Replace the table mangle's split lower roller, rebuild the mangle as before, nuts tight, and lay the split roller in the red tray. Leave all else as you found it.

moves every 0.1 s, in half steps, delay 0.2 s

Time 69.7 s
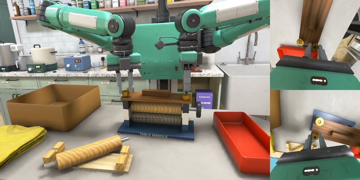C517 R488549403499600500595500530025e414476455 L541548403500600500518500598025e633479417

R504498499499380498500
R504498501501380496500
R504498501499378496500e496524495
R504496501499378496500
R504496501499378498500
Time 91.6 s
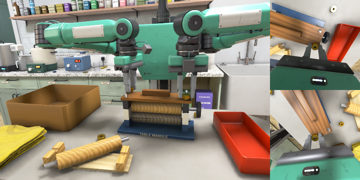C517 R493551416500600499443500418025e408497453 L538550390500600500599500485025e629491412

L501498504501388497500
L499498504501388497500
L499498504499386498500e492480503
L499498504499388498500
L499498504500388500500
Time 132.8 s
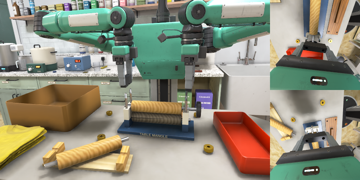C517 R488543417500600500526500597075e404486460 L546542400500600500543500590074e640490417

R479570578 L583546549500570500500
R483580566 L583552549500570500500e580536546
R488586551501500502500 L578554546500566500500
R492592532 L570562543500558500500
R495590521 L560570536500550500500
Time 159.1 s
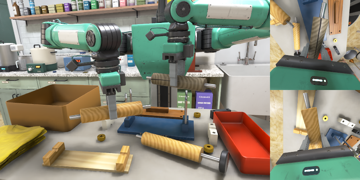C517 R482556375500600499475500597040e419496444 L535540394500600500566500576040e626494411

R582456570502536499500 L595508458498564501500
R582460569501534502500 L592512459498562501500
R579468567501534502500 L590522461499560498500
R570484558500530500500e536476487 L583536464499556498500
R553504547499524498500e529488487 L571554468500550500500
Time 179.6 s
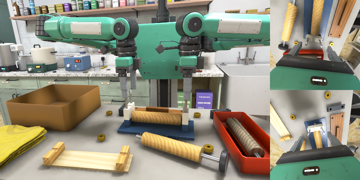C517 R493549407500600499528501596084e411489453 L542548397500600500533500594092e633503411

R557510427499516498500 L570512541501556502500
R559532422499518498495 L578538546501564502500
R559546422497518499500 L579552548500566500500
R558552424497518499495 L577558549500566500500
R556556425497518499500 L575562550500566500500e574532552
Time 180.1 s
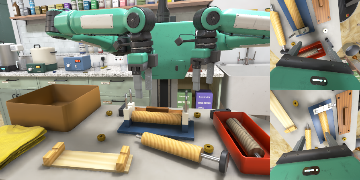C517 R506548388501600499541500591074e426487442 L559548407500600500573500569095e648504418

R553556428497516499496 L572562547500562500503
R549558434497516499500 L563560541500554500500
R541556443497514499500 L549554531500542500500
R525548463 L529542522500528500500
R510536481499504498500 L513532512500514500500
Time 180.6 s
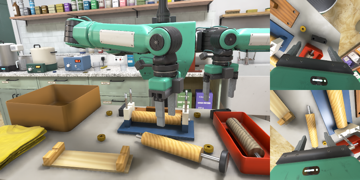C517 R521564367501600498555501584065e450498430 L579566418499600500598501518098e670514435

R502518493 L502516506499506498500
hold
R498498501498500501500 L499498503
hold
R499498503
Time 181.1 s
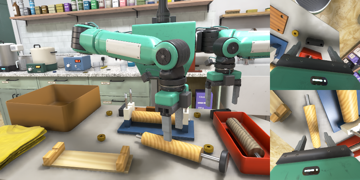C517 R523569365502600498556501583065e454502428 L581570420500600500599500511098e672516437

hold
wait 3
R497498503 L497498503
R495498504
L496498501
hold
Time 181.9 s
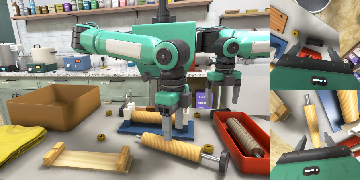C517 R523569364502600498556501583065e454502428 L581570420500600500599500511098e672516437

hold
R499500503500500500497
R498508501
R498522501
R500538500
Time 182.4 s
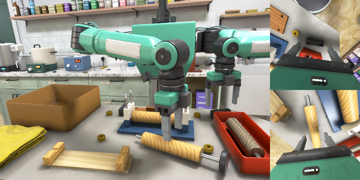C517 R523569365501600498556501583062e454502428 L580570420500600500599500511098e672516436

R500546500
R500544500
R498530501500502500487e511514496
R499516503
R499506503
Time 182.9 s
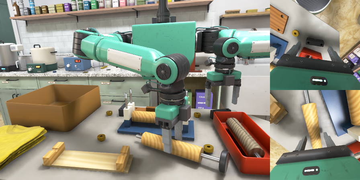C517 R523579364501600498556501583062e454507428 L580570420500600500599500511098e672516436

R499504503
hold
R499498503
R499496503498500501480
hold
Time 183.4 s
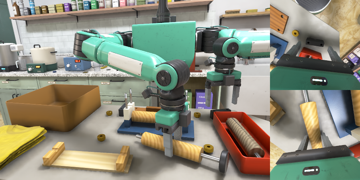C517 R523581364501600498557501582049e455508428 L580570420500600500599500511098e672516436

hold
hold
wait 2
R497484503
R498466505
R499438509500498500500
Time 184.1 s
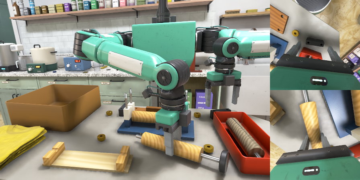C517 R523581364501600497557502582040e455507428 L580570420500600500599500511098e672516436

R497414516500496500500
R496402529500492500500
R492402543500488500500
R489408559500486500500
R488416572503482501500
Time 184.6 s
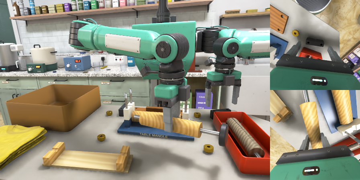C517 R522563368501600497554502584040e452499429 L580570420500600500599500511098e672516436

R487428583503480501500
R487440588503478501500
R486450592503478501500e458468526
R485464590503478501500e462474524
R488490574502482499500e468490518
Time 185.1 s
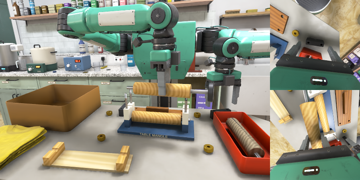C517 R520544388500600499538501592040e440487435 L580570420500600500599500511098e672516437

R491516552500486500500
R496530529
R498530513
R498518505502500499500
hold
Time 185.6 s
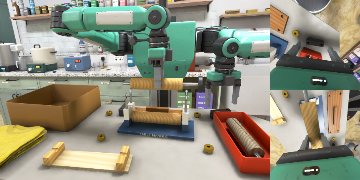C517 R518546402500600499527501596040e433484439 L580570420500600500599500511098e672516437

R499498503
hold
hold
hold
R496512501
R496530501
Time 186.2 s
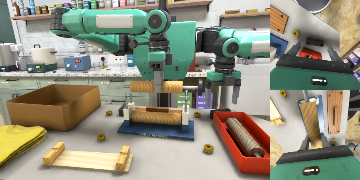C517 R518548402500600500527500596040e433486439 L580570420500600500599500511098e672516437

R496554501
R499568503
R499562503
R499546503
R499528503
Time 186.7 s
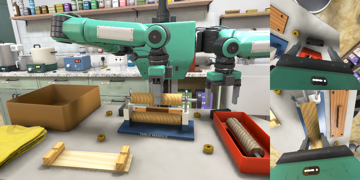C517 R518562402500600500527500596040e433493437 L580570420500600500599500511098e672516437

R499518503
R499508503
hold
L499498503
hold
R499498503
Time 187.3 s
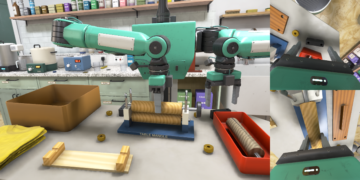C517 R518566402500600500526500596040e433496436 L580570420500600500599500511098e672516437

hold
hold
hold
R499496503
hold
hold
hold
R499496503500500500516
R499498503
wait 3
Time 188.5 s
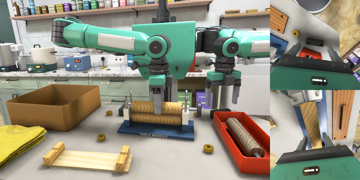C517 R518566402500600500526500596056e433496436 L580570420500600500599500511098e672516437

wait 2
R497488503
R497474503
R496456506
R494444508498500501508
R481440524
R460446544500500500513
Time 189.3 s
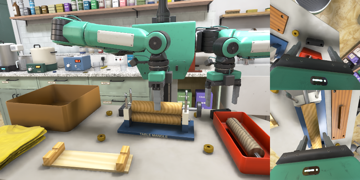C517 R517562402500600500526500596056e432493437 L580570420500600500599500511098e672516437

R442454563
R429464576500500500509
R427472581e425486558
R426480584500498500509e425488565
R426492584
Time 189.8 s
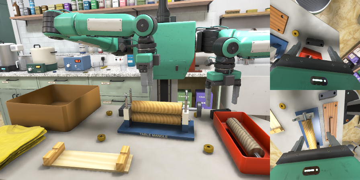C517 R505548416500600499526501596082e416486450 L580570420500600500599500511098e672516437

R426510584501500502506
R435536574
R446562562
R460580544
R477588525e479548512
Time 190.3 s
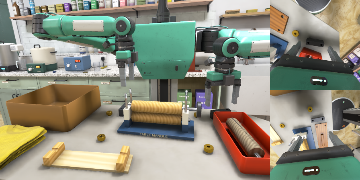C517 R487551437500600499526501597097e398490466 L580570420500600500599500511098e672516437

R489578512e493536498
R498556507e498526494
R499530504e501516496
R499512503
hold
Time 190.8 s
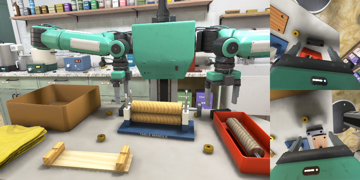C517 R483570442500600500526500597097e395499467 L580570420500600500599500511098e672516437

R501498502
hold
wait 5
R500500500
hold
R501498502
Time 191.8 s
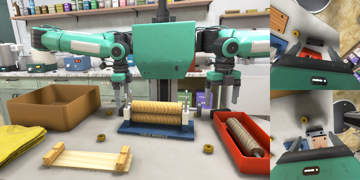C517 R482571441500600500526500597097e395499467 L580570420500600500599500511098e672516437

hold
R501500502 L501500502500500500497
R501510502 L501510502500500500497
R500522500500500500497 L500522500
R502536499 L500534500
R502542499 L501540502
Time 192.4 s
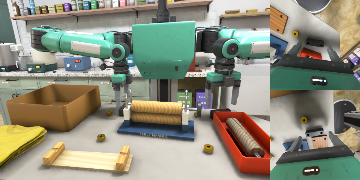C517 R483572441500600500526500597097e395500467 L580572420500600500599500511095e672516437

R501536502 L501536502
R499526503500500500489 L499526503500498500489
R499516503 L499514503
R501508502 L499508503500500500500
L501502502
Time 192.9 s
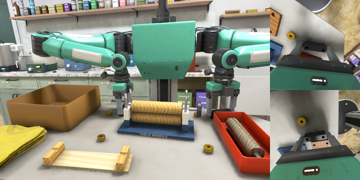C517 R483582441500600500526500597083e396505465 L580580420500600500599500512084e671520437

hold
hold
R499498503499500498480 L499498503500500500479
hold
hold
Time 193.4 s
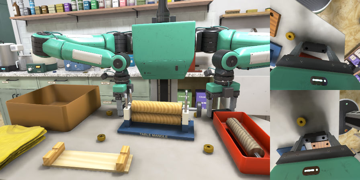C517 R483582441500600500526500597083e396506465 L580581420500600500599500511084e671521437

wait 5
L501498502
hold
hold
R500496500 L501496502
R500484500 L501484502
R500466500e504476501 L498466501500498500500
R503438497 L490442495498490501500
R504418488 L477422489498482501500
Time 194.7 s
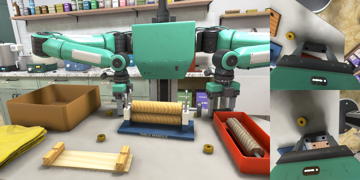C517 R483580441500600500526500597075e396504466 L580579420500600500599500512074e672520437

R505406473498500501500 L461414480501468502500
R509406461 L446416473501456502500
R515408446497500499500e522456486 L436420463499446503500e437458448
R518414436e526458482 L430428459499442503500e433456443
R519420427497500497500e532464476 L426430459499438503500
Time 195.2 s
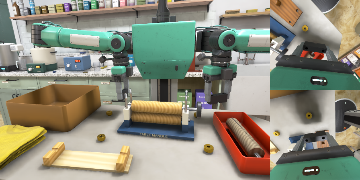C517 R484561435500600499526501597075e397495466 L573561415499600500594501534074e665514430

R521428427e533468473 L424434459501436502500
R518440432497500497500 L424436459501436502500
R516452439 L426442459499438504500
R511476458497500499500 L432452465499444504500
R506498476 L445468471499452503500
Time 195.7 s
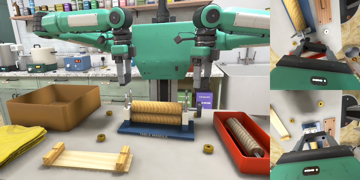C517 R489541416502600497526502597075e405485460 L553543404498600499561502579074e646502417

R503504490 L462486482499466503500
R501502497498500501500 L477500489499480503500
L492506496500492500500
L498502501
hold
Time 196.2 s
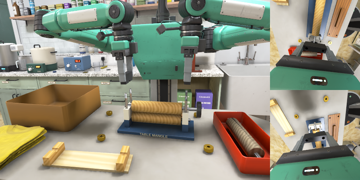C517 R490539409502600496526503597075e408484457 L540537397495600498528503596074e634498412

hold
hold
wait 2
R501512504 L501514502
R503528503 L501530502499498503500
R503534503499500498500 L501534502
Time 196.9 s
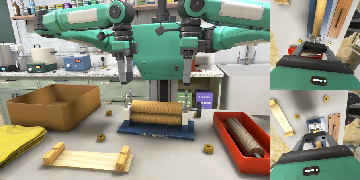C517 R491540409502600496526504597075e408485457 L540538396496600498527503596074e633498412

R503528501 L501528502
R501522504 L499524503
R499518503 L499520504
R501510502
L501502502
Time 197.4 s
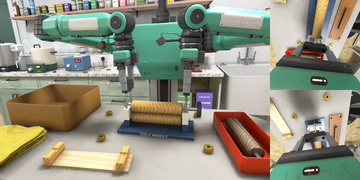C517 R491547409503600495526504597075e408488456 L540546396495600497526504596074e634502412

hold
hold
R499508503 L501508504
R499518503 L503518503
R499526503503500501500 L503526501502500499500
R501528502505500502500 L501528502503500497500
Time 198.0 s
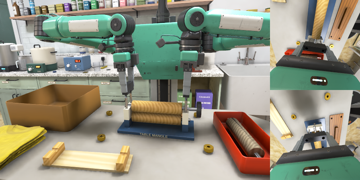C517 R491549409503600495526504597075e407490456 L540548396495600497526504596074e634504412

R501530502506502504500 L501530502504500494500
R501528502508502504500e515508484 L501530502504500492500
R501528502505500502500 L501528502
R501526502 L499526503
R501520502 L499518503
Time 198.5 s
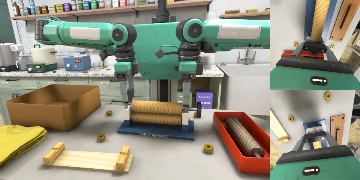C517 R491556409501600500526500596075e409493453 L540555396498600500527500596074e632507411

R503514501 L501514502
hold
hold
L501504502
hold
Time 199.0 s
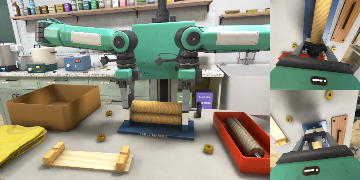C517 R491561409500600500526500597075e409494452 L540560396499600500527500596074e632509411

R501498502500500500500 L501498502
hold
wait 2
R501498502500500500517 L501500502500500500517
hold
hold
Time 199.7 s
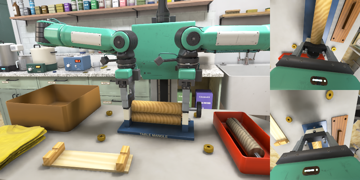C517 R491561409500600500526500597075e409494452 L540560396499600500527500596074e632509411

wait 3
R501498504502500499500 L501496502
R501488504 L501486502
R501474502 L501474502
R501452504 L505462502
R505436507498500501492 L510454503
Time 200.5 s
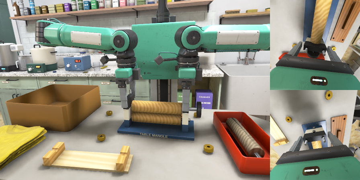C517 R491560409500600501526499597092e409494452 L540558396499600500527500596091e632509411

R516442515 L531454497
R529458528500500500480 L557460492
R545486541 L581470488
R557512554500500500488 L593478486
R563534558e536502470 L589488487499500498500
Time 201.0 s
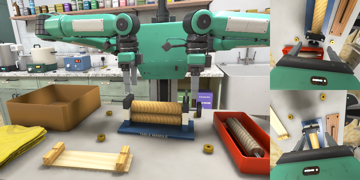C517 R495547413500600500526500596072e411488453 L548548395499600500527500596091e637504413

R563546558501500502489e541502466 L579494489
R561554557e546512462 L559502494
R556560555500500500493 L537508497
R548560546 L516508498
R539560539
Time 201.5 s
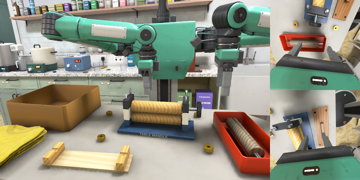C517 R511558428499600500526500597042e420488445 L568547392499600500527500596091e654505422

R526548527
R512536517
R503520508
hold
hold
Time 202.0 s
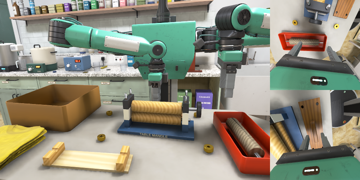C517 R519572435500600500526500597042e429495438 L570548391500600500527500596091e656505423

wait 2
R500506500498502501496
R500516500498502501495
R501528502
R498534501
R498532501
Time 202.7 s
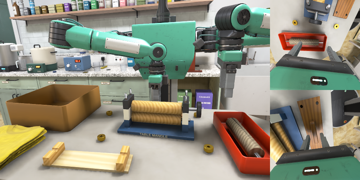C517 R519574435500600500527500596037e430498438 L570548391500600500527500596091e656505423

R498524501499500498488
R499514503
R499506503500500500500
hold
hold
